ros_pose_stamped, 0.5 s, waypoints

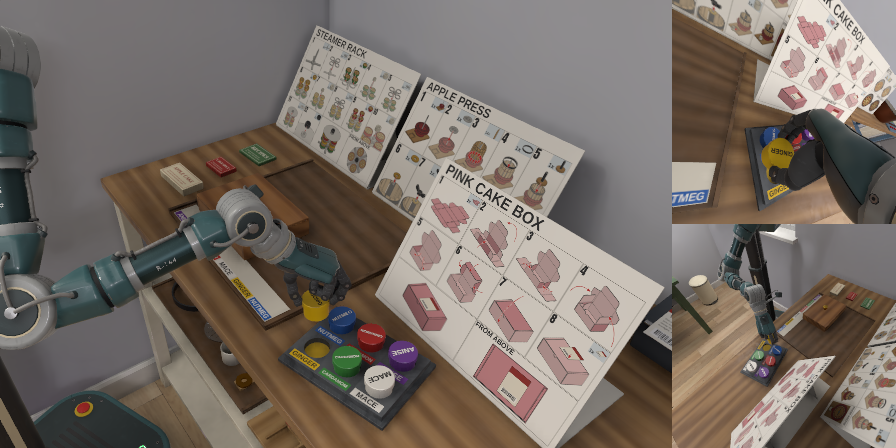R 257 -563 101, 0 -1 -100, 68 -74 1, 42, tips 15 18 124, 24 74 125, 6 75 125, -10 43 56, -22 42 51. Base. Camera -353 -976 812, 68 42 -60, 53 -85 1
pose: {position: {x: 0.2575, y: -0.5635, z: 0.1010}, orientation: {x: 0.932, y: 0.363, z: -0.001, w: 0.007}}
gripper: {position: 0.0420}
thumb: {thumb_x: 0.0148, thumb_y: 0.0176, thumb_z: 0.1241}
index: {index_x: 0.0239, index_y: 0.0744, index_z: 0.1249}
middle: {middle_x: 0.0064, middle_y: 0.0749, middle_z: 0.1252}
ring: {ring_x: -0.0100, ring_y: 0.0434, ring_z: 0.0557}
little: {little_x: -0.0218, little_y: 0.0416, little_z: 0.0512}
base: {forward: 0.0000, left: 0.0000, turn_left: 0.000}

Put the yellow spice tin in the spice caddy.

pose: {position: {x: 0.2181, y: -0.5846, z: 0.1032}, orientation: {x: 0.938, y: 0.347, z: -0.001, w: 0.007}}
gripper: {position: 0.0278}
thumb: {thumb_x: 0.0162, thumb_y: 0.0388, thumb_z: 0.1200}
index: {index_x: 0.0226, index_y: 0.0645, index_z: 0.1230}
middle: {middle_x: 0.0062, middle_y: 0.0636, middle_z: 0.1222}
ring: {ring_x: -0.0102, ring_y: 0.0437, ring_z: 0.0555}
little: {little_x: -0.0211, little_y: 0.0407, little_z: 0.0519}
base: {forward: 0.0000, left: 0.0004, turn_left: 0.000}
